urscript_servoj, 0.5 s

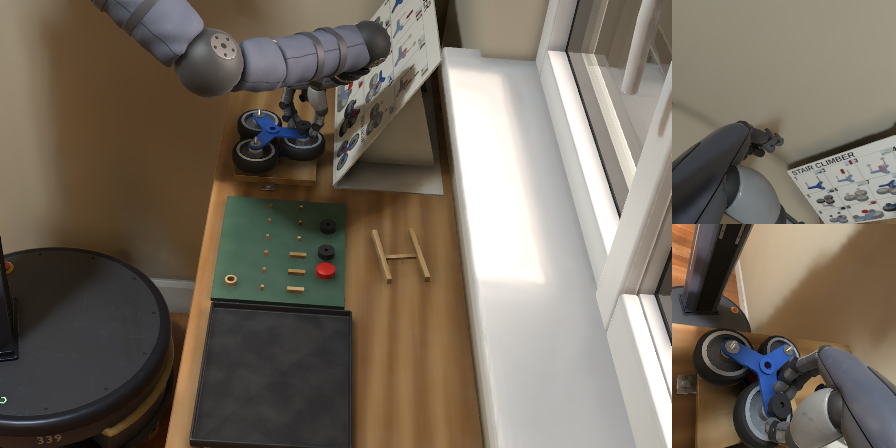R joints 48 31 -61 67 93 -87 -102, 490 -171 837, 0 0 -100, -61 79 0, 27, tips 15 26 125, 24 68 126, 6 67 126, -10 40 66, -22 39 60. L joints 87 -7 -36 71 26 -115 41, 609 -24 1313, 0 0 -100, -100 0 0, 96, tips 15 12 123, 21 -106 124, 4 -106 125, -13 -107 122, -28 -104 102. Torso joints 782. Camera 110 -1605 1815, 24 74 -63, 97 -24 8
servoj([0.8382, 0.5410, -1.0605, 1.1698, 1.6174, -1.5208, -1.7887]) # right
rq_move(183) # right
set_thumb([0.015, 0.026, 0.125]) # right
set_index([0.024, 0.068, 0.126]) # right
set_middle([0.006, 0.067, 0.126]) # right
set_ring([-0.010, 0.040, 0.066]) # right
set_little([-0.022, 0.039, 0.060]) # right
servoj([1.5201, -0.1156, -0.6364, 1.2464, 0.4528, -2.0091, 0.7183]) # left
rq_move(0) # left
set_thumb([0.015, 0.012, 0.123]) # left
set_index([0.021, -0.106, 0.124]) # left
set_middle([0.004, -0.106, 0.125]) # left
set_ring([-0.013, -0.107, 0.122]) # left
set_little([-0.028, -0.104, 0.102]) # left
set_torso([0.782])

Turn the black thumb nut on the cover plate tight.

servoj([0.8334, 0.5553, -1.0621, 1.1862, 1.6260, -1.4900, -1.7353]) # right
rq_move(240) # right
set_thumb([0.015, 0.034, 0.123]) # right
set_index([0.024, 0.060, 0.126]) # right
set_middle([0.006, 0.061, 0.124]) # right
set_ring([-0.010, 0.040, 0.065]) # right
set_little([-0.021, 0.039, 0.060]) # right
servoj([1.5225, -0.1161, -0.6358, 1.2423, 0.4532, -2.0082, 0.7172]) # left
set_torso([0.781])
